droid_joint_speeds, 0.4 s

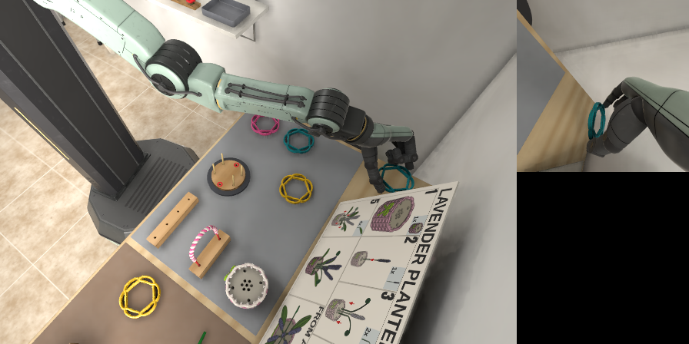R joints -2 47 50 19 -45 -80, 934 55 76, 60 -33 -73, 50 86 2, 54, tips 19 5 149, 19 104 150, 8 52 80, -13 50 71. Torso joints 566. Camera 791 -397 700, -22 46 -86, 92 40 -2

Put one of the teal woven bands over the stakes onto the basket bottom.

[0.09, -0.37, 0.95, 0.04, -0.60, 0.02, 0.53, -0.002, -0.005, 0.000, 0.000, 0.009, -0.003, 0.000, 0.002, 0.010, 0.000, -0.004, 0.008, 0.000]
